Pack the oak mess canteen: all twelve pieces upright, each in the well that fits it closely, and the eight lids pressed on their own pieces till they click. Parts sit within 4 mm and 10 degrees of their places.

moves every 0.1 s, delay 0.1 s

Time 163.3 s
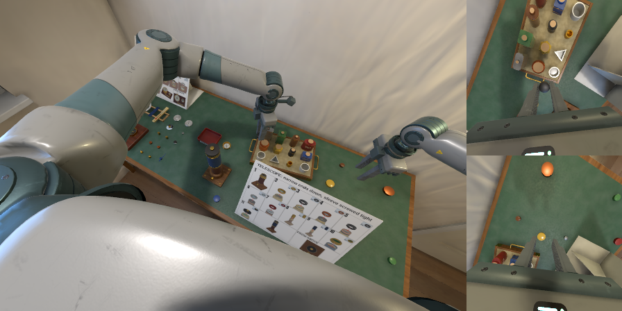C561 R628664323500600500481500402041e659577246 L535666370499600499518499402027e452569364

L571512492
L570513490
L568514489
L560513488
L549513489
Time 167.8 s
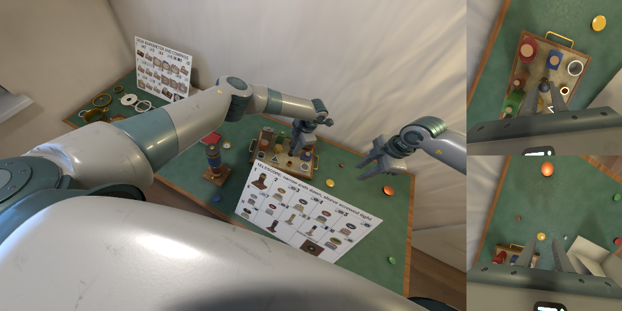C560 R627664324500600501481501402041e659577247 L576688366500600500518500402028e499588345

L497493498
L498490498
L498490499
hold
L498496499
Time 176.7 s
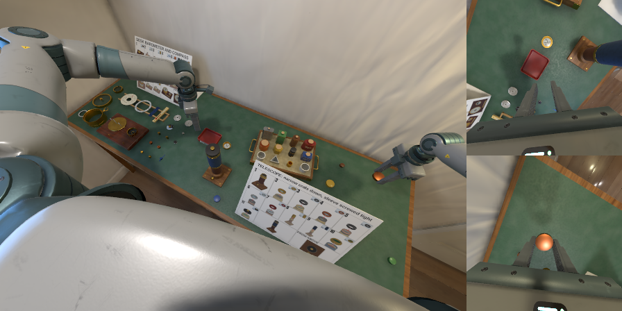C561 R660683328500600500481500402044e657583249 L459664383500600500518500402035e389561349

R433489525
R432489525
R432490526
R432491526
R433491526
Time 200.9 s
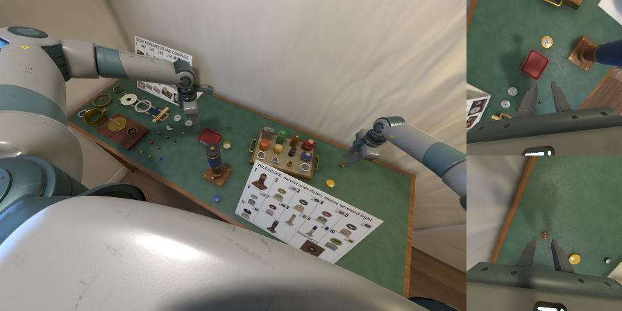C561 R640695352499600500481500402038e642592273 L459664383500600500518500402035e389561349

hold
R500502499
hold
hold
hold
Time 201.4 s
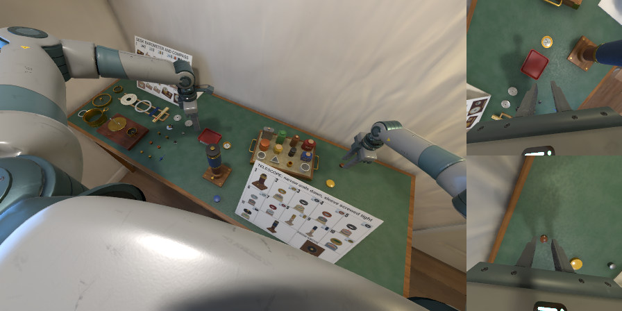C561 R641699351500600501481501402038e641594273 L459664383500600500518500402035e389561349

hold
hold
hold
R499498500
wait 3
R500504499
R499509500
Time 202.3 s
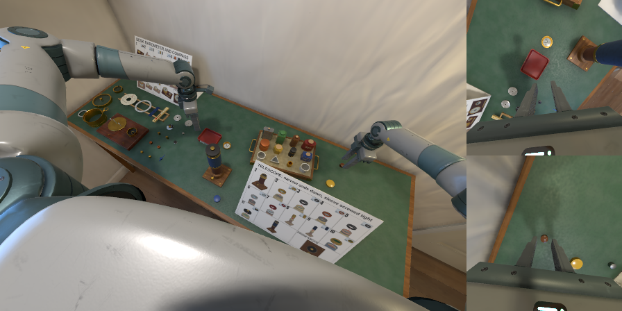C561 R641698352500600501481501402038e641594274 L459664383500600500518500402035e389561349

R499514500
R499515500
R500513499
R500509499
R500505499
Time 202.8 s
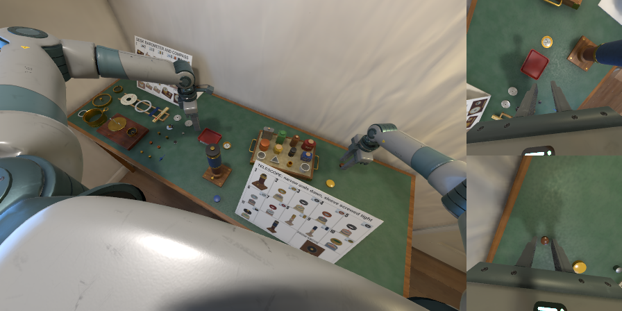C561 R641704352499600501481500402038e638597275 L459664383500600500518500402035e389561349

hold
hold
R500499499500500500462
hold
hold
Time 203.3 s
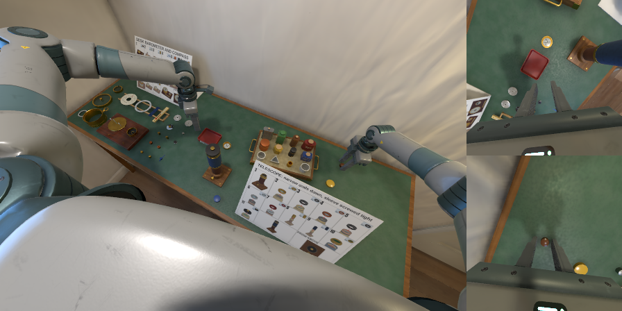C561 R641705352500600501481501402030e637598276 L459664383500600500518500402035e389561349

hold
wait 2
R499492499
R499483499
R496468500
R492456502
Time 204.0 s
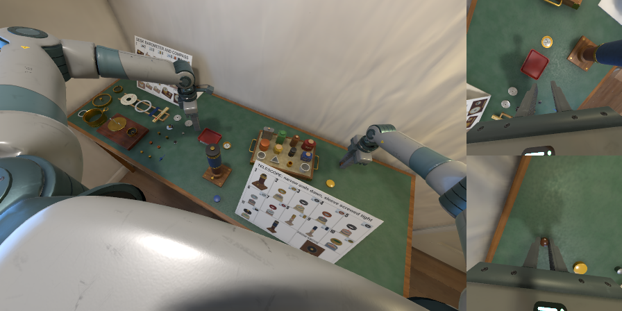C561 R641703352500600501481501402021e638597275 L459664383500600500518500402035e389561349

R482448506
R473446511
R462450515
R455456519
R449463522
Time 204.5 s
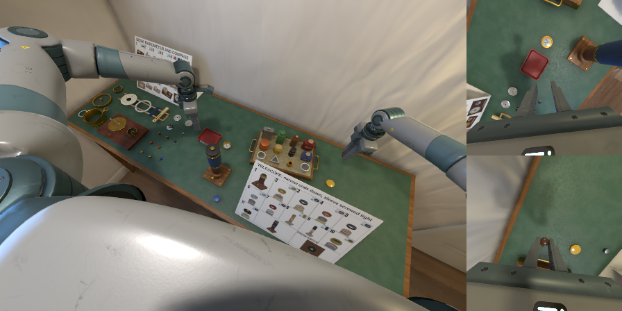C561 R635686355500600501481501402021e643588275 L459664383500600500518500402035e389561349

R446470524
R444476524
R442480525
R440484526
R439488526
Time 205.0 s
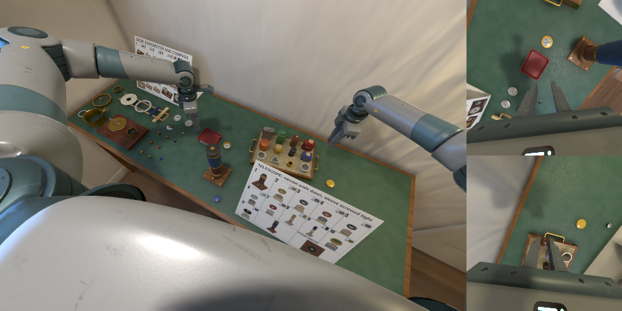C561 R614673365500600501481500402021e636584286 L459664383500600500518500402035e389561349

R440493526
R443496524
R451500521
R460503517
R475507510
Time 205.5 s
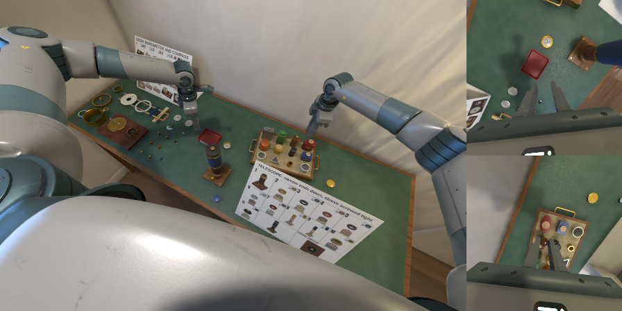C561 R587669376500600500481500402021e622584299 L459664383500600500518500402035e390561348

R487509504
R497508500
R500505499
hold
hold
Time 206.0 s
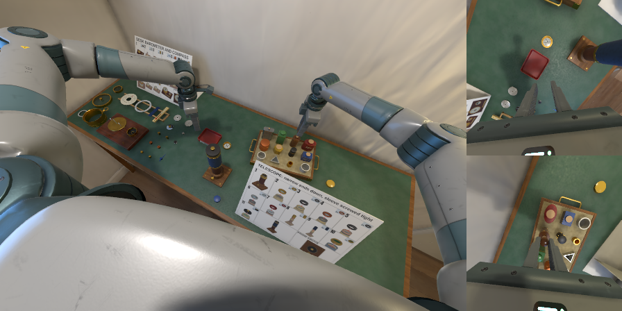C561 R581672379499600500481500402021e616586303 L460664383500600500518500402035e390561348

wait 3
R501499498
hold
R501499498
R501499498
hold
hold
R500505498
R500511499
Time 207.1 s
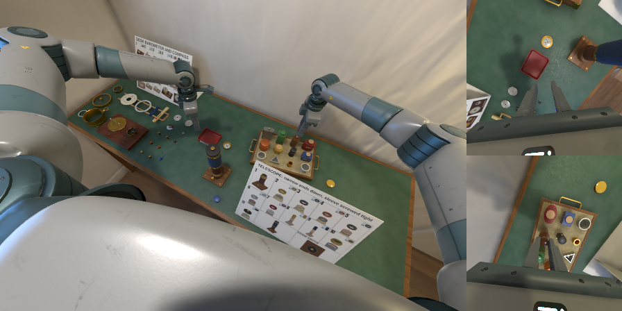C561 R581673379499600500481500402021e616586303 L459664383500600500518500402035e390561348

R500515499
R500515499
R500512498
R500510498
R501508498
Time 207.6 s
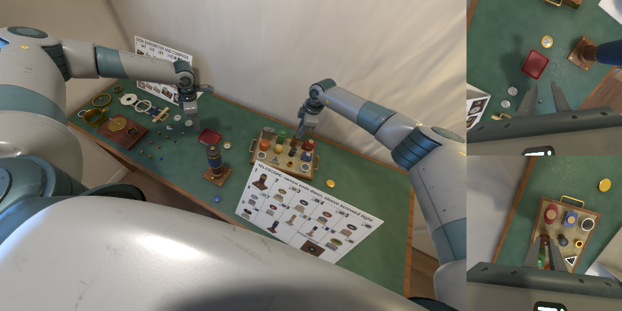C561 R581678379499600500481500402021e614589303 L459664383500600500518500402035e390561348

R500507499
R500504499
hold
hold
hold
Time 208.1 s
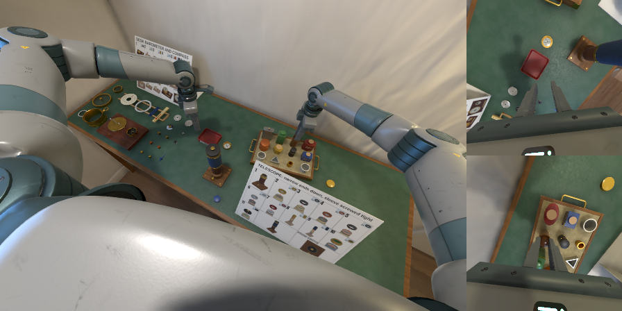C561 R581681379499600500481500402021e613590303 L460664383500600500518500402035e390561348

R501502498
R501505498
R500507499
R501508498
R501508498
hold
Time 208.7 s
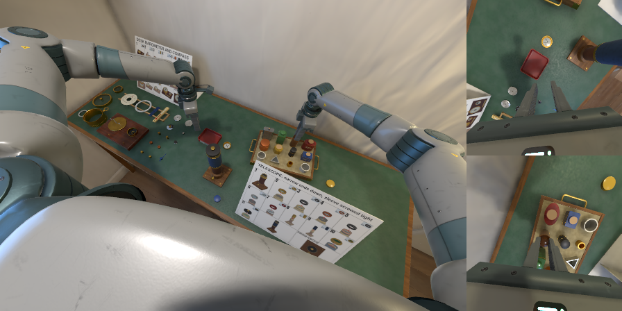C561 R581682380499600501481501402021e613591303 L460664383500600500518500402035e390561349

R501503498
R501498498
R501494498
R501491498
R500490498
